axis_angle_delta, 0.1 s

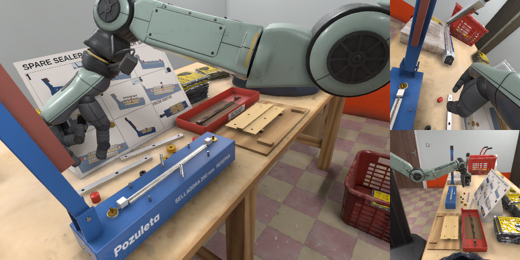R 64 733 108, 1 0 -100, -58 82 -1, 15, tips 19 31 148, 20 78 150, 8 52 89, -14 48 79. Base. Camera -239 406 352, 83 28 -48, 27 -96 -9

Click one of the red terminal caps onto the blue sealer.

position: -0.1 0.7 -1.1; rotation: -0.01 0.00 1.00 2.5; thumb: 0.0 0.1 0.0; index: 0.0 0.2 0.0; middle: 0.0 0.0 0.1; ring: 0.0 0.1 0.0
base: 0.0 0.0 0.0
